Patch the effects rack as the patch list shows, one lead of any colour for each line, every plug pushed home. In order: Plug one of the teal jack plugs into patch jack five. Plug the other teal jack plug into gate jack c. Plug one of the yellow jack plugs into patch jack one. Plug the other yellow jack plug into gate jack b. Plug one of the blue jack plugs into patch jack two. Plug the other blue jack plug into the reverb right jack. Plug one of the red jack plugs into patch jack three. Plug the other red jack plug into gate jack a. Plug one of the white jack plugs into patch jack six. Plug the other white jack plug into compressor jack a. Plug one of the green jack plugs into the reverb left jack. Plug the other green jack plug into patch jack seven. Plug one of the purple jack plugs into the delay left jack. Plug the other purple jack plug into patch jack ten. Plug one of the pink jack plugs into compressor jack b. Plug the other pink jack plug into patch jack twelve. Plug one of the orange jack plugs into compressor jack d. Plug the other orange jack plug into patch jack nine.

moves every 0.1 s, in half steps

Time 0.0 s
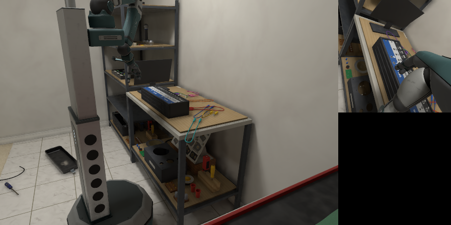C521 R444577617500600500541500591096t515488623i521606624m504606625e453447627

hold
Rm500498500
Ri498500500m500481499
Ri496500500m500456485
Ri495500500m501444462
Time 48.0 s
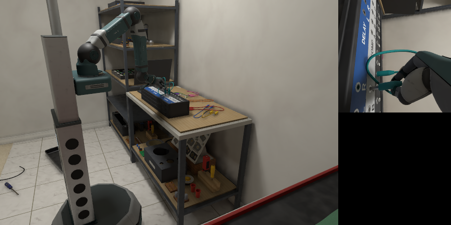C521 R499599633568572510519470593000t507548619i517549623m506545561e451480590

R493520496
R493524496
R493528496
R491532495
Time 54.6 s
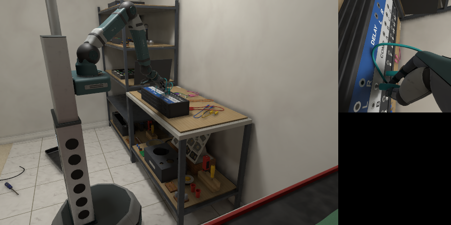C521 R498601632558581495517494598000t513537623i516558626m506545562e447474587

R506512494
R506512496
R504512499
hold
hold
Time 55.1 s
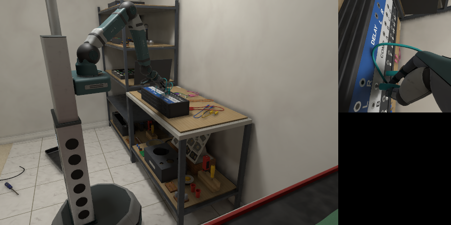C521 R498601632558581495517494598000t513537623i516558626m506545562e447474587

R503504499
R500500500t508542476i510456471
R500500500t506532484i507464480m500499503
Rt503512496i502486494m500500505
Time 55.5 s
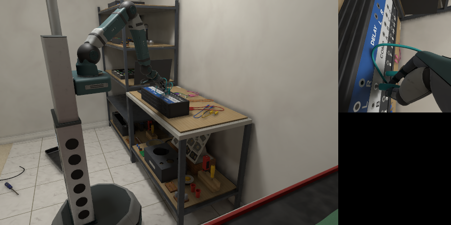C521 R498600632557582495517494598000t514537623i516558626m506545563e446473587

Rt502496500i500503499m500499510
Rt501495501i499505500m500499505
Rt502495501i500505500m500500503
Rt501496501i499504500m500500502
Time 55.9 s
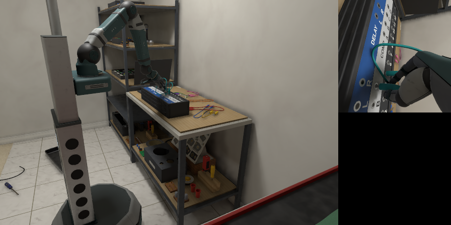C521 R498601632557582495517495598006t515532624i515562626m506544571e447473587

Rt501499500i500502500
R500496500i499500500m500500502
R500484500t500501500i500499500m500500502
R500468500
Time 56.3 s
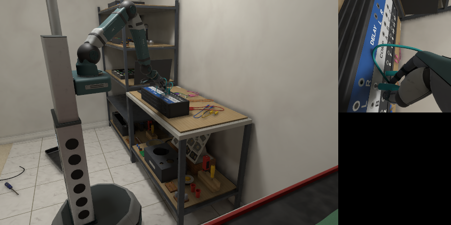C521 R498599632557582495517495598008t516531624i515563625m506544573e446472586

R500460500m500499501
R498460499500500500500m500499501
R498474499
hold
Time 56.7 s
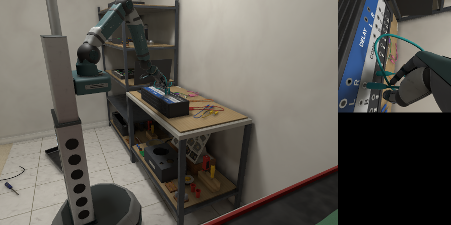C521 R497592632557582495516495598007t516531625i515563625m506543574e442467582

hold
Rt500506500i501495500
hold
Ri500495500
